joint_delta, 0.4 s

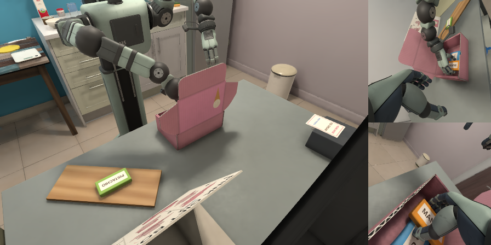R joints 101 6 52 63 19 -38 -95, 562 34 850, -1 0 -100, 3 100 0, 57, tips 13 4 105, 18 74 106, 3 75 105, -11 74 102. L joints 163 9 6 122 -4 -5 -39, 494 161 1020, 12 14 -98, -80 60 -1, 60, tips 12 -3 104, 18 -76 105, 4 -76 105, -11 -76 102. Torso joints 689. Base. Camera 1056 -390 1379, -61 45 -65, 61 79 -3

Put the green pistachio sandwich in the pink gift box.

R561523511540518484530501t500500500i500501500m500500500r500500500 L500500500500500500500501t500500500i500500500m500500500r500500500 B500500500
